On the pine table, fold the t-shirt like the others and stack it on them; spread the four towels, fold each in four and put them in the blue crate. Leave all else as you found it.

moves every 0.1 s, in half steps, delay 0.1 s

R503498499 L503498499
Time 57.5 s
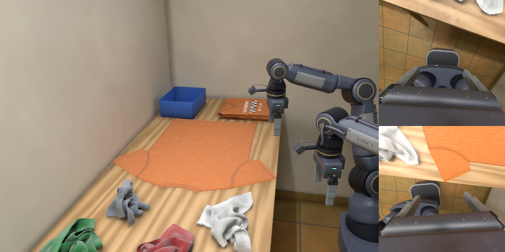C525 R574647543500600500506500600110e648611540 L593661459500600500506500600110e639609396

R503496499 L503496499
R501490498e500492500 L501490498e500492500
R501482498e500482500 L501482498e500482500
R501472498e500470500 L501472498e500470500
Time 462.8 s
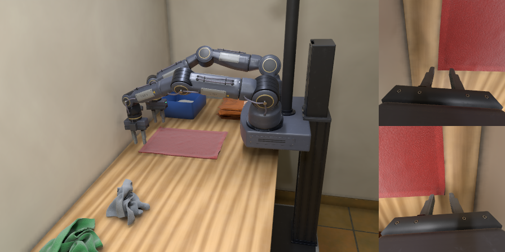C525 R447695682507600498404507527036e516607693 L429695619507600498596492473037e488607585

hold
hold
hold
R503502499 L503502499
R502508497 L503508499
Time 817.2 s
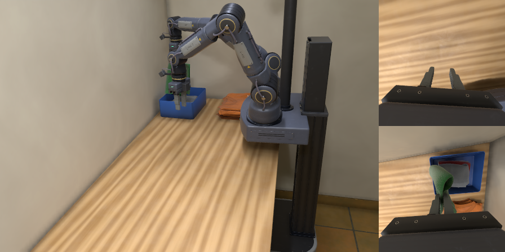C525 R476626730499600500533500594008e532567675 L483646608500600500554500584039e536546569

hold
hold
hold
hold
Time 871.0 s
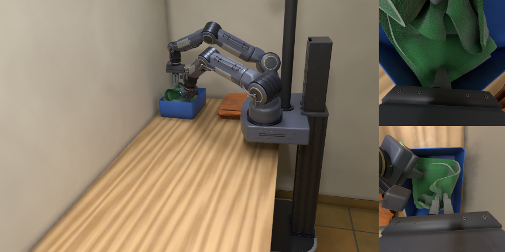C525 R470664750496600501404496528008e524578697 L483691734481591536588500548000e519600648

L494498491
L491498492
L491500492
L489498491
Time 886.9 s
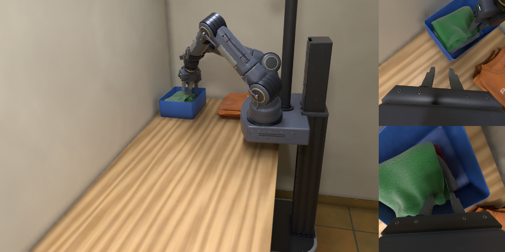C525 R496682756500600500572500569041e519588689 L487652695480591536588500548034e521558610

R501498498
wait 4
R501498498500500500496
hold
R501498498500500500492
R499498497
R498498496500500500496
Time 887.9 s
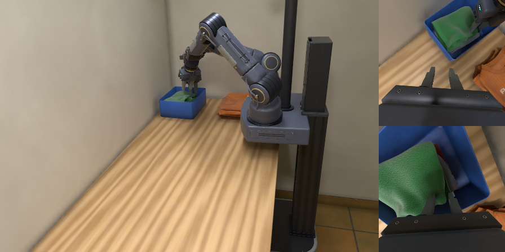C525 R495682755500600500572500569033e519588689 L487652695480591536588500548034e521558610

R499498494
R499498494500500500496
R499498494
R498500496500500500494
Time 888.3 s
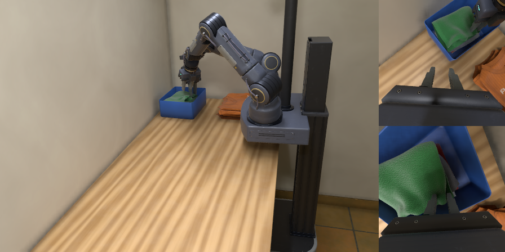C525 R495682755500600500572500569025e519588689 L487652695480591536588500548034e521558610

R499500494
R499498494500500500497
R497498493
R496498495500500500495
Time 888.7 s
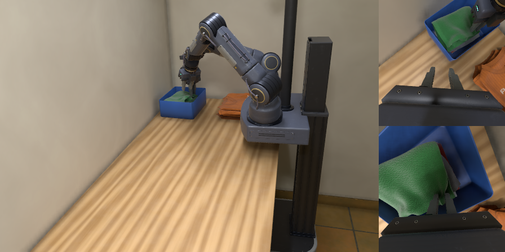C525 R494682754500600500572500569016e519588688 L487652695480591536588500548034e521558610

hold
R499498494502500501494
R499498494502500501494
R497498493
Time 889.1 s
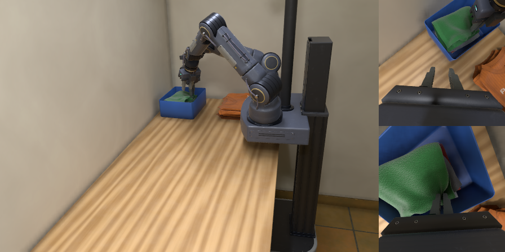C525 R493682753500600500572500569005e518588687 L487652695480591536588500548034e521558610

R498498496
R498498496
R499498497500500500490
hold
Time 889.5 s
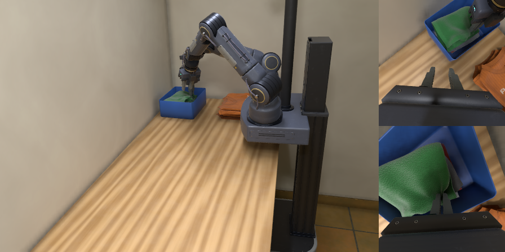C525 R493682753500600500572500569004e518588687 L487652695480591536588500548034e521558610

hold
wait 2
R503496499499496502500
R503492502500492500500
R504490505500490500500
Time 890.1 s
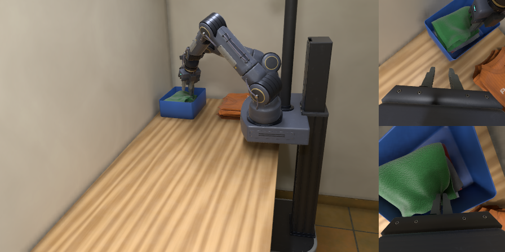C525 R493682753500600500570500571004e519588687 L487652695480591536588500548034e521558610

R506488506500486500500
R506488509500482500500
R508490510500482500500
R507494512500482500500
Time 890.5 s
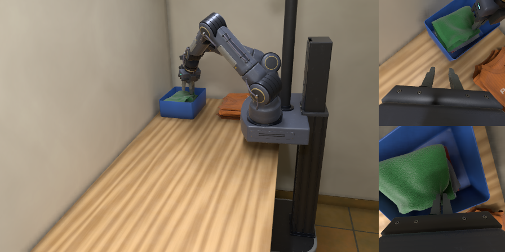C525 R494680755500600500562500578004e519586689 L487652695480591536588500548034e521558610

R509496513500480500500
R509498513500480500500
R511500512500480500500
R510500511500482500500
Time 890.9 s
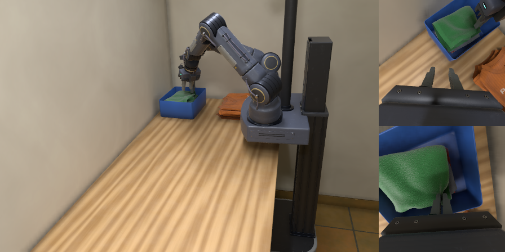C525 R495680758500600500551500586004e520586692 L487652695480591536588500548034e521558610

R510500511500486500500
R507498507500490500500
R507500504500492500500
hold
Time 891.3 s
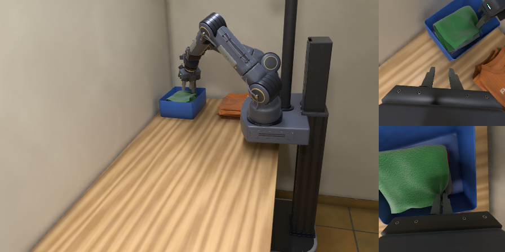C525 R496680760500600500544500590004e520585694 L487652695480591536588500548034e522558610

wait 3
R501498498
hold
hold
L502500504
R501498498502502501500 L502502511
R501498498502504501500 L501504520
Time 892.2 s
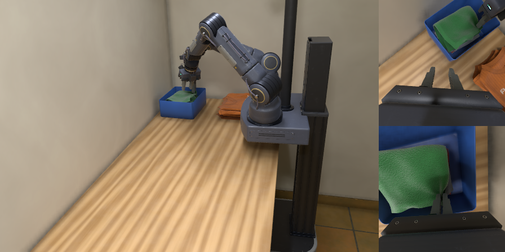C525 R496680760500600500543500590004e520585694 L487653695480591536588500548034e521558611

R501498498500508500500 L500506529
R501498498500510500500 L502510534
R501498498500510500500 L501514539
R501498498500512500500 L501516539
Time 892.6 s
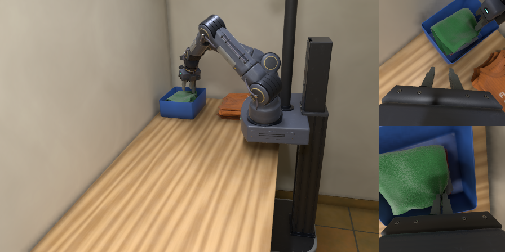C525 R496680760500600500548500588004e520586694 L487655702480591536588500548034e521562617

R499498497500512500500 L503518540500500500497
R499498497500512500500 L501520539
R499496497500514500500 L501522539
R499498497500516500500 L501522536
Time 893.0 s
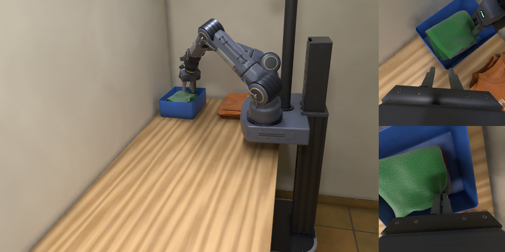C525 R496680760500600500555500583004e520587693 L487659710480592535588500548031e520567625

R499498497499516502500 L502524534
R499498497499516502500 L501526532
R501498498500516500500 L501530532
R499498497501516498500 L502528527
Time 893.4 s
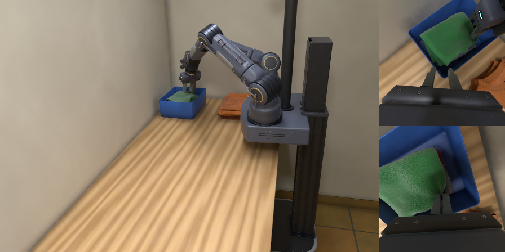C525 R496680760500600500565501576004e519587693 L487664718480592535588500548031e520574632

R499498497500514500500 L500526522
R500498496502510501500 L499520516
R502498497502508501500 L501516510
L501508506
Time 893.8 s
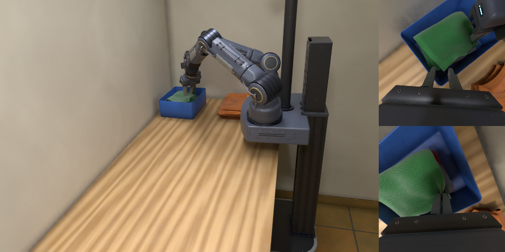C525 R495680760500600500571500571004e519588692 L487670723480591535588500548031e520579636

hold
R501498498
hold
R501498498500502500500
hold
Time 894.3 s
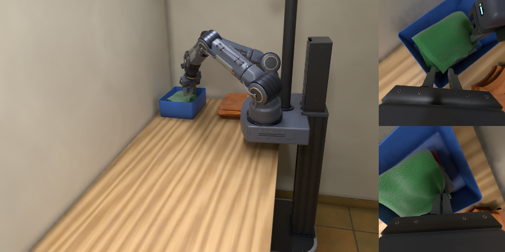C525 R495680760500600500572500569004e519588692 L487671723480591535588500548031e520579637

L502498497500502500500
L500498496500506500500
L499498494497514501500
L497498493496522500500
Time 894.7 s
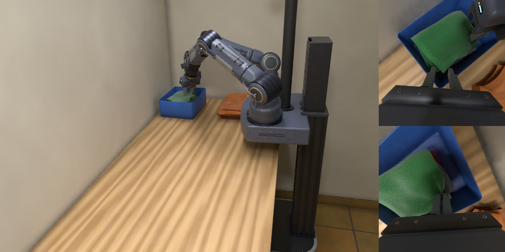C525 R495680760500600500572500569004e519588692 L487671723482592536590501544031e518580636

L497500493496526500500
L498504492494530498500
L498504492493534500500
L498506492493536500500
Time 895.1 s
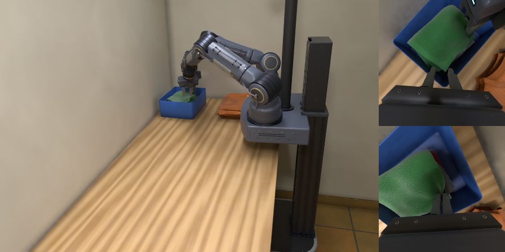C525 R495680760500600500572500569004e519588692 L486671722491594534598502521031e514584633

L498504492494536498500
L498506492494536498500
L500506493494536498500
L501510491493536500500
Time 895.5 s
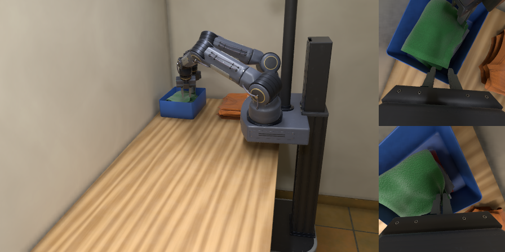C525 R495680760500600500572500569004e519588692 L485673721499595531600501499031e510590632

L501510491491536499500
L501510491493534500500
L503512492494530498500
L503518492496518500500
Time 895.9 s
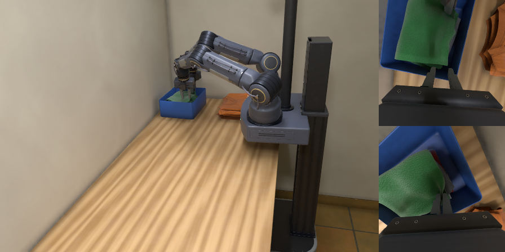C525 R495680760500600500572500569004e519588692 L485676719507597525596500473031e508596634

L502522494
L500524496
L500524496
L500526496
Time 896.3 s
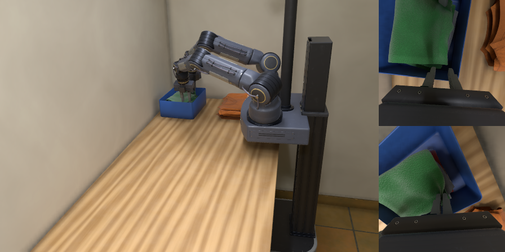C525 R495680760500600500572500569004e519588692 L485681719507597524596500472031e508599635

L501526498502500501500
L504520505506500499500
L506514513509500497500
L509506520514500497500
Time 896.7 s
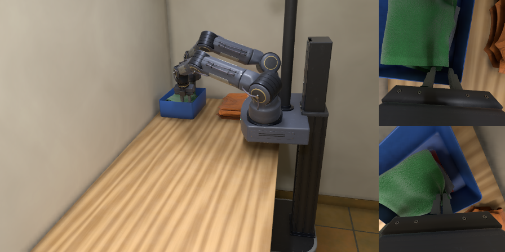C525 R495680760500600500572500569004e519588692 L486685720508596527596500472031e507602635

L510500525517500496500e489520491
L509496527514500497500
L508498524508500498497
L510498521503500499496
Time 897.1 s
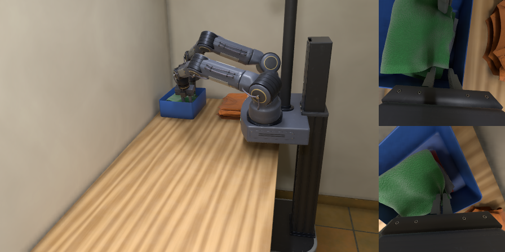C525 R495680760500600500572500569004e519588692 L487686726510593536596500472031e506605635

L510498518500500500509
L506496513
L505498508
L503498502
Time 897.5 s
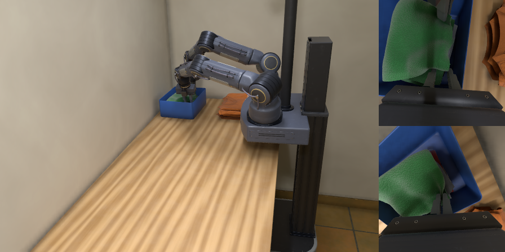C525 R495680760500600500572500569004e519588692 L488685729510593535596500472027e508607638

hold
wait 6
L500496496
hold
hold
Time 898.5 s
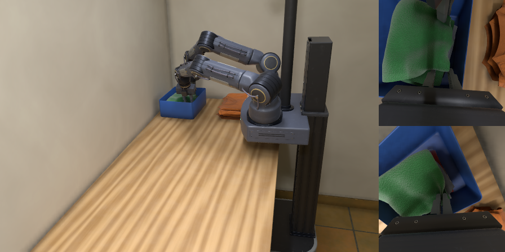C525 R495680760500600500572500569004e519588692 L488685729510593536596500472030e508606638

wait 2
L504496498
L504492498
L504486498
L504484498500500500497
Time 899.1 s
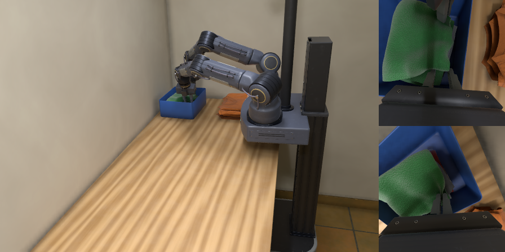C525 R495680760500600500572500569004e519588692 L488684729510593536596500472030e508606638

L504482498
L506482499
L509486504
L512494510
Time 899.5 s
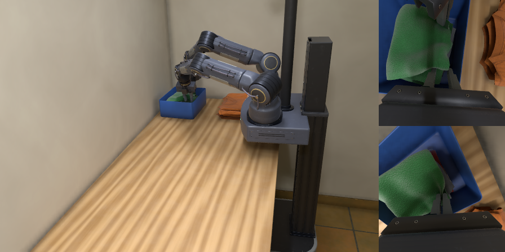C525 R495680760500600500572500569004e519588692 L489681729510593535596500472027e509604638

L512498515
L510500514
L509502513
L506508509
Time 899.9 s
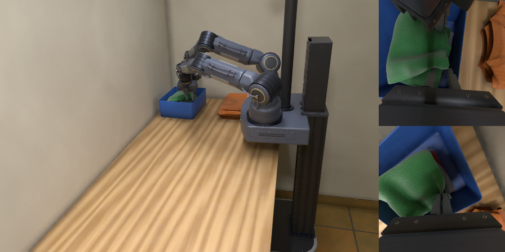C525 R495680760500600500572500569004e519588692 L491681732510593535596500472027e511605641

L503514507
L502516504
L503516499
L502516497
